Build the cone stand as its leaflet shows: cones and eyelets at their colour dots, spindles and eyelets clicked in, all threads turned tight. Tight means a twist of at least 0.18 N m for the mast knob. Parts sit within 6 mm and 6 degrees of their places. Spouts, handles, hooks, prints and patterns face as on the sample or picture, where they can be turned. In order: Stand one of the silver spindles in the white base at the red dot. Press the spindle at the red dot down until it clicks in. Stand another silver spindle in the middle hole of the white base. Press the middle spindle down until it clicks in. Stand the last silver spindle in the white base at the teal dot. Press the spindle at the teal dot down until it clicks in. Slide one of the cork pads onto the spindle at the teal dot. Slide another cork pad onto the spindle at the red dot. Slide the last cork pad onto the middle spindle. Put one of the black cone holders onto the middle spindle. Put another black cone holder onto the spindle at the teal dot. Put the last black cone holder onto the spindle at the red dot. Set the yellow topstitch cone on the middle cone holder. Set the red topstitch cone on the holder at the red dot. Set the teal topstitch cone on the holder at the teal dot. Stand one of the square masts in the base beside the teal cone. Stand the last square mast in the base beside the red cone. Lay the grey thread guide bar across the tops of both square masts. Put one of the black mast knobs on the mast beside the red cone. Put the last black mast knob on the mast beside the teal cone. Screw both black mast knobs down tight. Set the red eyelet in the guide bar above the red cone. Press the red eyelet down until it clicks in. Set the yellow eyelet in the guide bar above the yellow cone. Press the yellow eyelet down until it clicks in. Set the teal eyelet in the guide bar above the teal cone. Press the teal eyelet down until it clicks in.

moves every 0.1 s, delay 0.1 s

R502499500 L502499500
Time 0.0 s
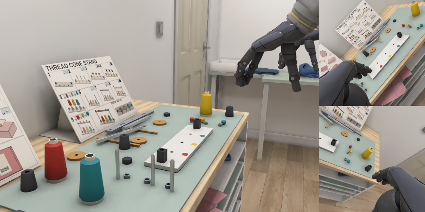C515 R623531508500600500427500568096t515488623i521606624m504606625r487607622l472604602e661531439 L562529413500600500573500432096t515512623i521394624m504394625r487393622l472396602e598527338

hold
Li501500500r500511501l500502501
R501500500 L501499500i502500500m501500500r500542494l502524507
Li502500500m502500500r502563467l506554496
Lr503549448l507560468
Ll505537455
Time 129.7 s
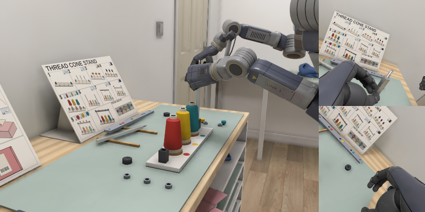C515 R549550570500600500403500525041t515519625i524575625m506575625r490540566l479539560e650517574 L536543506511549587599504485005t515464624i520444625m506446624r490457556l478458551e617556422

L501512499e502500492
L500510498t502484494i499512495m500504498
L500507498t500494498i500504498m500501499
L501504499t500501500i499499500m500499500
L501501499t500502500i499498500m500498500
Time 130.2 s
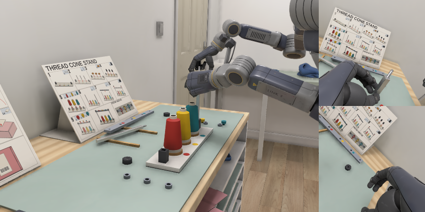C515 R549550570500600500403500525041t515519625i524575625m506575625r490540566l479539560e650517574 L536549506511549587599504485006t515465624i522443626m506445624r490457556l478458551e618555420

Lt500503500i499497500m500496500
Lt500504500i499496500m500495500
L500500498t500507500i501492500m500491501r500502504l501502503
Lt500505500i502494500l500501503
L500496493m500495501r500502507l500502505
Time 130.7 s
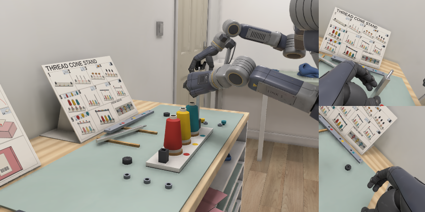C515 R549550570500600500403500525041t515519625i524575625m506575625r490540566l479539560e650517574 L536549506511549587599504485020t515472625i521435626m506437624r490458558l479459553e619555419

L500491485r500500504l500501503
L499479482i501500500r500500502
L499464486m500499500r500500502l501500502
L500463492
L500473496r500500502
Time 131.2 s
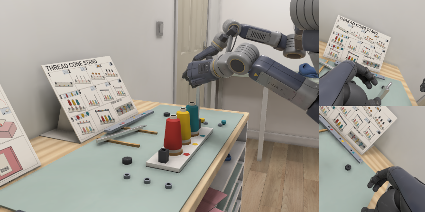C515 R549550570500600500403500525041t515519625i524575625m506575625r490540566l479539560e650517574 L535539500511549587599504485024t515473624i523434626m506434625r490459563l478460557e615557419

L500480498501500500500r500500502l500500502
L500481499
L501483499
L501485497e421498454
L501477498500500500500e407487461
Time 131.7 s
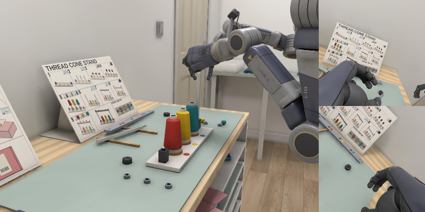C515 R549550570500600500403500525041t515519625i524575625m506575625r490540566l479539560e650517574 L535528499511549587599504485025t515473624i524434626m506433625r490459566l478461560e591562410

L500467499e409477485
L501461500e423472504
L502466500
L502475500
L501487499
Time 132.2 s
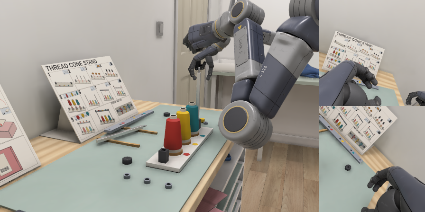C515 R549550570500600500403500525041t515519625i524575625m506575625r490540566l479539560e650517574 L535510499511549587599504485025t515473624i524434626m506433625r490459566l478461560e548551404

hold
L500499498
hold
hold
L499502500499500501500
L494505502496501502500
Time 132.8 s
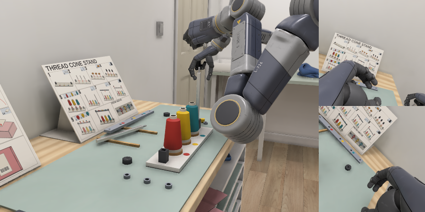C515 R549550570500600500403500525041t515519625i524575625m506575625r490540566l479539560e650517574 L535508499511549587599504485025t515473624i524434626m506433625r490459566l478461560e543548406

L486508504492502504500
L478511506488502507500e487490502
L472514507485503508500e485488504
L467514507482504509500e481484504
L461513505480505510500e478480505
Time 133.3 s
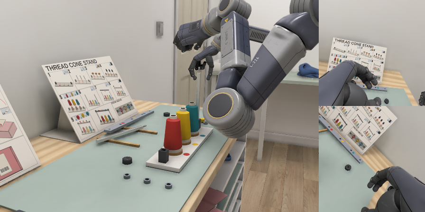C515 R549550570500600500403500525041t515519625i524575625m506575625r490540566l479539560e650517574 L526514502509564576597511480025t515473624i524434626m506433625r490459566l478461560e538544407

L457511503479506510500e477477506
L454508501478506509500e477474508
L454503499478507509500e477471510
L457499498479509507500e478470510
L460494497480509505500e479468512
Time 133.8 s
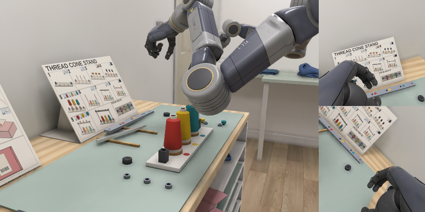C515 R549550570500600500403500525041t515519625i524575625m506575625r490540566l479539560e650517574 L504521504502588548592517465025t515473624i524434626m506433625r490459566l478461560e526530411

L465490496482510504500e482467513
L470487496484510503500e485468512
L475484496486510502500e488470512
L480482496489510501500
L484483496491508500500
